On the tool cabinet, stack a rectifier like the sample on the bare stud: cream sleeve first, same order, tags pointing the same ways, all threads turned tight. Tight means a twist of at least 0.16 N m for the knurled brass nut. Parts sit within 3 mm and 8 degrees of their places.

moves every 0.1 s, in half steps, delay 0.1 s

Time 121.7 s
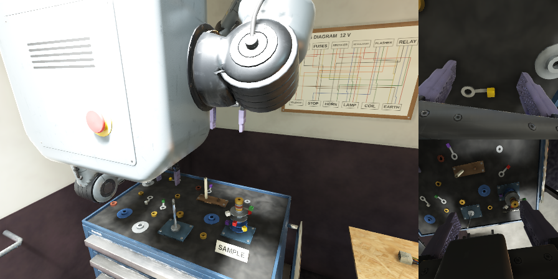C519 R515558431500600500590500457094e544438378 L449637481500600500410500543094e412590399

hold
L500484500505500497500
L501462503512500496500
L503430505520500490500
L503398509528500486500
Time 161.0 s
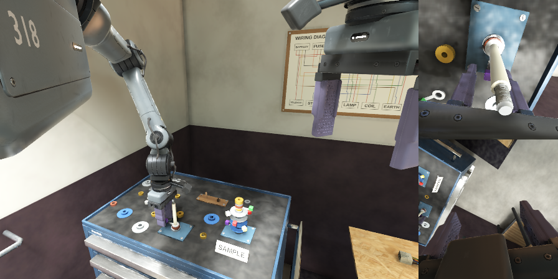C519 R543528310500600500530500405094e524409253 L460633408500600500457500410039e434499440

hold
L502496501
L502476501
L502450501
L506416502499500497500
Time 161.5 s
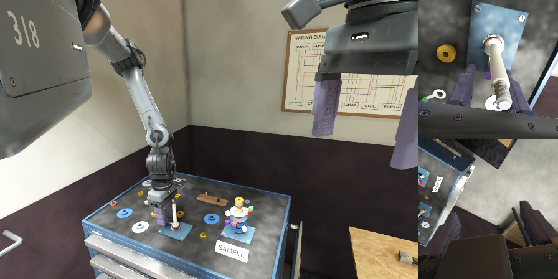C519 R543528310500600500530500405094e524409253 L460631408500600500457500410039e432497440

L512396502497500495500
L523402506498500493500
L538422506495500490500
L558450511492500485500
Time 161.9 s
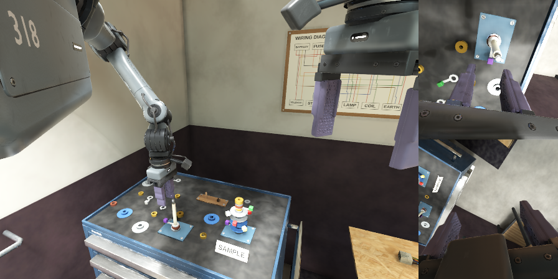C519 R543529310500600500530500405094e524409253 L463611408503600499457501410039e419485440

L575480514490500480500
L585518516489500477500
L587548516487500477500
L583574515487500475500
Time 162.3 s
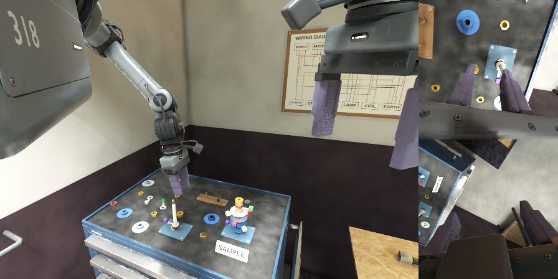C519 R543529310500600500530500405094e524409253 L478606411518598492457500410039e418484440

L579588516489500475500
L568584512492500480500e571556496
L558568511493500483500e564550492
L539548509496500488500e541538490
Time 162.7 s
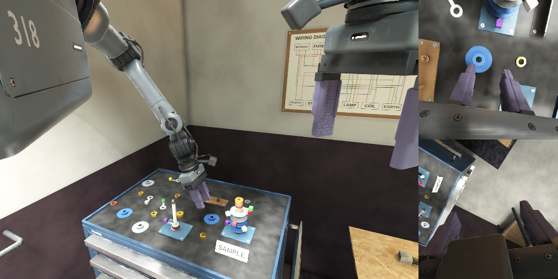C519 R543528310500600500530500405094e524408253 L496623414533593483457499410039e433495441

L522530505498500493500
L509514503499500496500
hold
hold
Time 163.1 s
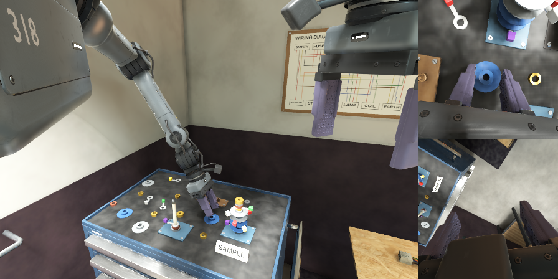C519 R543528310500600500530500405094e524408253 L502630416539590481457500410039e439501439

hold
L498514499500500500496
L498528499
L499530497
